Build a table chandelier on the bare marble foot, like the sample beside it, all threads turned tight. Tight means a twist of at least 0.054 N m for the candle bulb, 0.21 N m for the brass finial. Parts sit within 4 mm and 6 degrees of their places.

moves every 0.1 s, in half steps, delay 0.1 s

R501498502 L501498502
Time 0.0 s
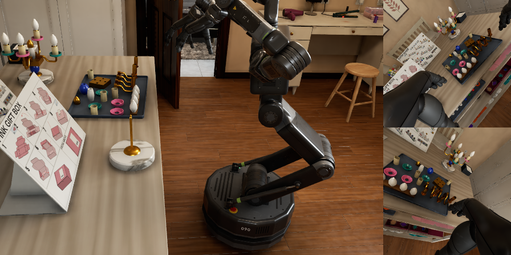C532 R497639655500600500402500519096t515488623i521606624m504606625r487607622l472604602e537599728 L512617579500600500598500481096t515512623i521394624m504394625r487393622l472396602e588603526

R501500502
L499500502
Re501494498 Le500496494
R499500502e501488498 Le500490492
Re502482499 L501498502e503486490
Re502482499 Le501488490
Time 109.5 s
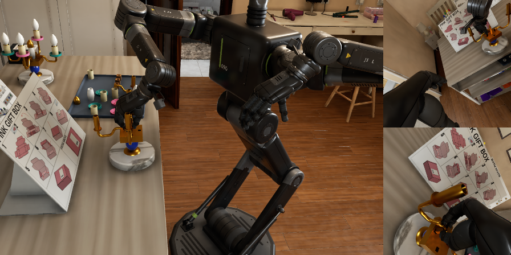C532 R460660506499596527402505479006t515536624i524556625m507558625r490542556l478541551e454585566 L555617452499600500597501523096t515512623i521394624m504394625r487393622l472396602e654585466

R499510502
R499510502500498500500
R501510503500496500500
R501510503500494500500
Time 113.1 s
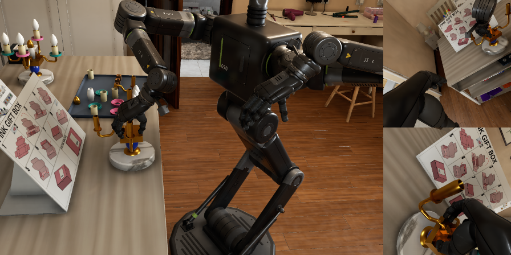C532 R461665506497596527404505472059t515511624i524587625m507584625r490540563l479539556e454588566 L555617452499600500597501523096t515512623i521394624m504394625r487393622l472396602e654585466

Ri500506501r500500502l500500502
Ri500499501r500500502l500500502
Rl500500502
hold
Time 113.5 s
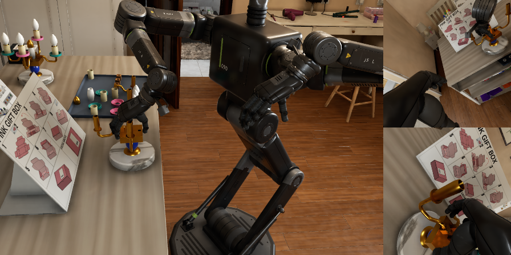C532 R461665506497596527404505472076t515501624i524592625m507592625r490540566l478539560e454588566 L555617452499600500597501523096t515512623i521394624m504394625r487393622l472396602e655585466

Ri500499500
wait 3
R499494502
R499484502
R499470502
R497454501
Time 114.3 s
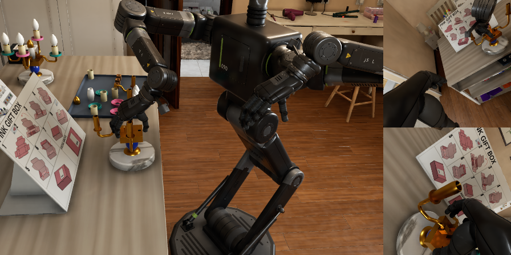C532 R461663506497596527404505472076t515501624i524592625m507592625r490540566l478539560e454586567 L555617452499600500597501523096t515512623i521394624m504394625r487393622l472396602e655585466

R497436503
R496416507
R490404518498500499500e503444535
R479404537496500499500
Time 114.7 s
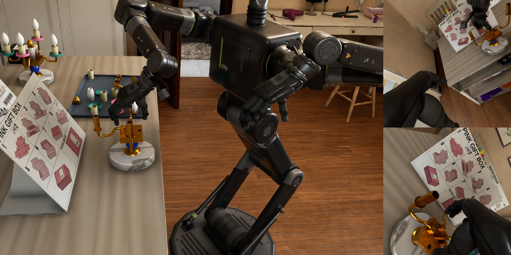C532 R460647507497596527404505472076t515501624i524592625m507592625r490540566l478539560e454578571 L555617452499600500597501523096t515512623i521394624m504394625r487393622l472396602e655585466

R465416560496500501500
R454440582494498500500
R446464592492498497500
R444486597492500497500e484506623
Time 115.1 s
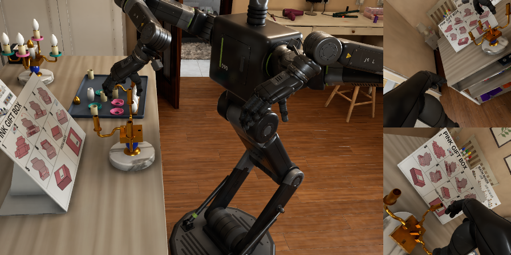C532 R452635521497597522405504471076t515501624i524592625m507592625r490540566l478539560e451572592 L555617453499600500597501523096t515512623i521394624m504394625r487393622l472396602e655584466

R442502599492500499500e492514626
R444514599492500499500e499526624
R444522597492498499500e505538624
R444530597494498498500e513542626
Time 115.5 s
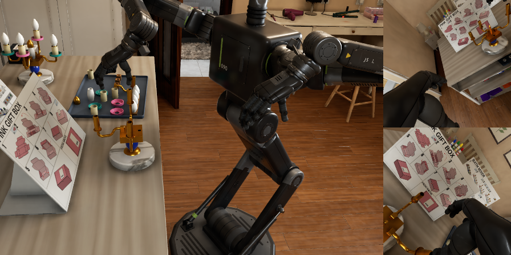C532 R441636540498599516405503470076t515501624i524592625m507592625r490540566l478539560e450577617 L555617452499600500597501523096t515512623i521394624m504394625r487393622l472396602e655585466

R445534595494498498500
R444538593492500499500
R446544594492500499500
R447546590492500499500
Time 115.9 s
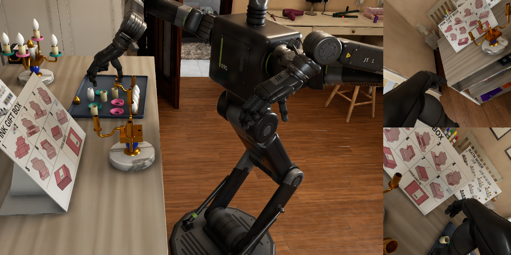C532 R431644559498599511405502469076t515501624i524592625m507592625r490540566l478539560e456588640 L555617453499600500597501523096t515512623i521394624m504394625r487393622l472396602e655585466

R449550589494500500500
R448552586494500500500
R449556584494498498500
R449558582492498497500
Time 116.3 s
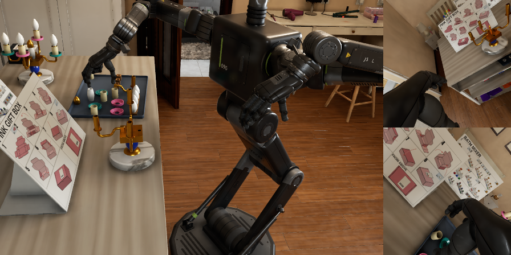C532 R421655576499600507405501468076t515501624i524592625m507592625r490540566l478539560e466598657 L555617453499600500597501523096t515512623i521394624m504394625r487393622l472396602e655585466

R451564583494500500500
R454568580494500500500
R457570572494500500500
R460572563494500500500
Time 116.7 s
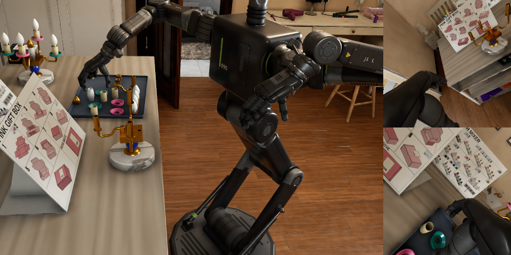C532 R412668592500600502405501468076t515501624i524592625m507592625r490540566l478539560e475604665 L555617453499600500597501523096t515512623i521394624m504394625r487393622l472396602e655585466

R469570549
R481560532498500499500
R491542514
R495520503
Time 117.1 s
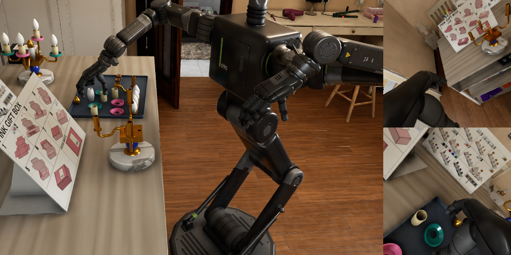C532 R407680600500600500405500468076t515501624i524592625m507592625r490540566l478539560e476605666 L555617453499600500597501523096t515512623i521394624m504394625r487393622l472396602e655585466

hold
hold
R501498498
hold
R499498497
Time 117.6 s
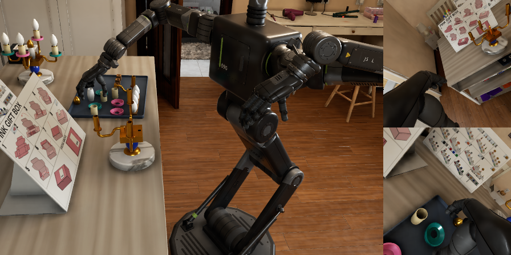C532 R407681600500600500405500468076t515501624i524592625m507592625r490540566l478539560e476605666 L555617453499600500597501523096t515512623i521394624m504394625r487393622l472396602e655585466

R499498496
hold
hold
hold
R498516499500498500500
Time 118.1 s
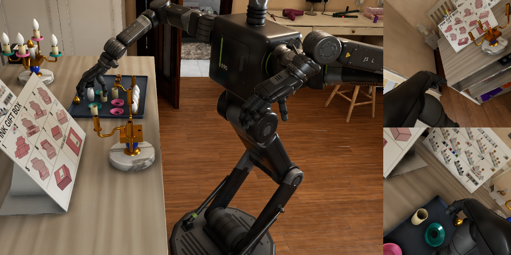C532 R407681599500600500405500468076t515501624i524592625m507592625r490540566l478539560e475605666 L555617453499600500597501523096t515512623i521394624m504394625r487393622l472396602e655585466

R500534500
R500550500
R498550499
R499542497
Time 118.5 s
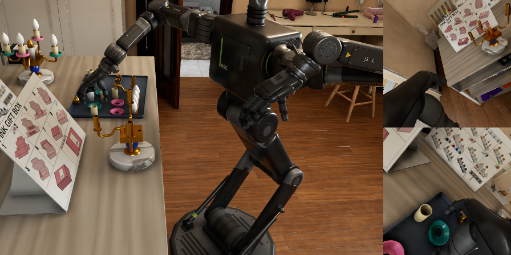C532 R407689600500600500406500467076t515501624i524592625m507592625r490540566l478539560e473606664 L555617453499600500597501523096t515512623i521394624m504394625r487393622l472396602e655585466

R501530498
hold
R498504499
hold
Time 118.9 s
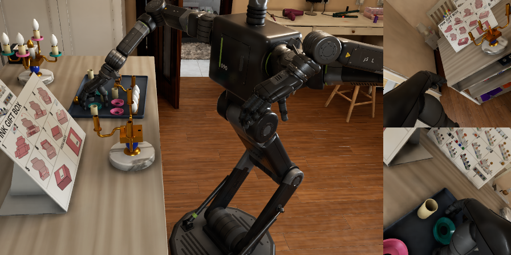C532 R407693600500600500406500467076t515501624i524592625m507592625r490540566l478539560e472606663 L555617453499600500597501523096t515512623i521394624m504394625r487393622l472396602e655585466

hold
R499500497
Rt500506500i500495500m500494500
Rt500512500i500489500m500489500
Rt500512500i500488500m500488500
Rt500511500i500488500m500489500
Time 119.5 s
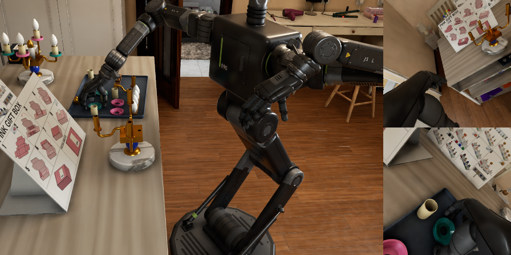C532 R407693599500600500406500467057t515511624i524583625m507583625r490540566l478539560e471606663 L555617453499600500597501523096t515512623i521394624m504394625r487393622l472396602e655585466

Rt500502500i500499500m500499500
Rt500506500i500499500m499498500r500500498l501500498
Rt500511499i499498500m499496499r500500497
Rt500510499l501500497
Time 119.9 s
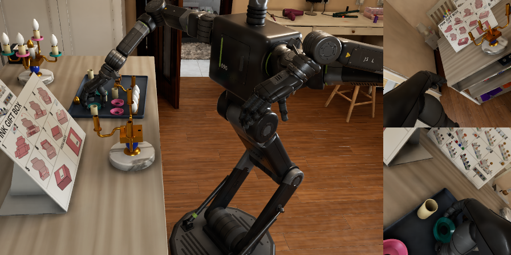C532 R408693599500600500406500467051t515515625i524580626m506581625r490540564l479539558e471606663 L555617453499600500597501523096t515512623i521394624m504394625r487393622l472396602e655585466

R498492499t500511498i500494499m500492498r500500497l501500497
R499476497i500493499m500491499r500500497
R501454492l500500498
R504434480t501512499i499495500m500493499r500500497l500500498
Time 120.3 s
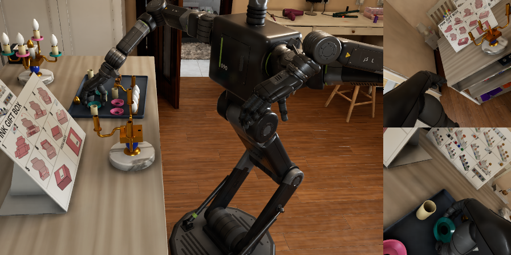C532 R408689599500600500406500467049t515514624i524578625m506579625r490540561l479539555e473606664 L555617453499600500597501523096t515512623i521394624m504394625r487393622l472396602e655585466

R508420465
R512414445r500501497l500501498
R515418429
R517426417
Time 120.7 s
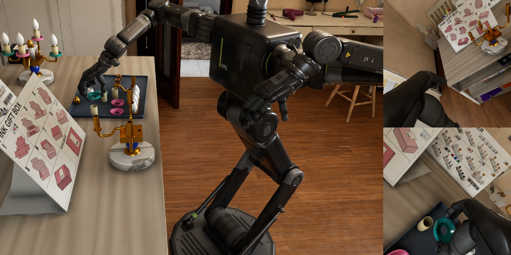C532 R410673590500600500406500467049t515515624i523578626m506579625r490541558l479540553e472604663 L555617453499600500597501523096t515512623i521394624m504394625r487393622l472396602e655585466

R519432411r500501498l500501499
R522436408501498498500
R523442406e451472444
R524446403r499502499l500501499e449468437
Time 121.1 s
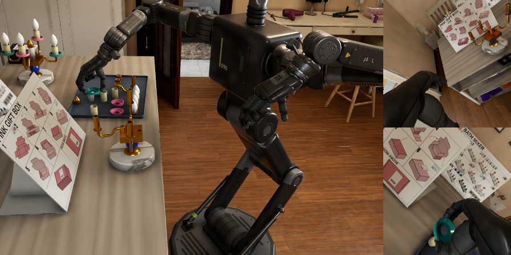C532 R415660572501600500406501466049t515515624i523578626m506579625r490542556l478541552e464600655 L555617453500600500597501523096t515512623i521394624m504394625r487393622l472396602e655584466

R525450401501500498500e448466423
R525456401e452468423
R523454398
R523458398501498498500
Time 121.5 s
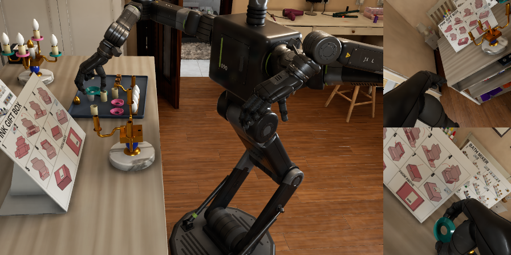C532 R420651553501600500406501466049t515515624i523578626m506579625r489543556l478542551e454594639 L555617453499600500597501523096t515512623i521394624m504394625r487393622l472396602e655585466

R524460396
R526464397
R526466397e477472399
R526468397e484472398
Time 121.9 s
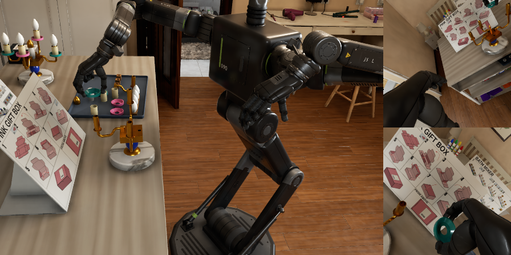C532 R425643532502600501406502466049t515515624i523578626m506579625r489543556l478542551e448588620 L555617453499600500597501523096t515512623i521394624m504394625r487393622l472396602e655585466

R523470398498500499500e491472400
R523476405e496480404
R520484420499498497500e500488418
R516492440e503492435
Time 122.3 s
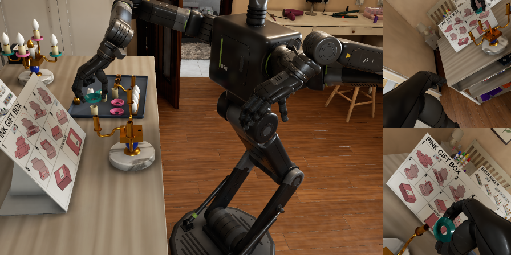C532 R430638513503600501406503465049t515515624i523578626m506579625r489543556l478542551e446584601 L555617452499600500597501523096t515512623i521394624m504394625r487393622l472396602e655585466

R508498465
R501498485t499512498
R498500499
hold
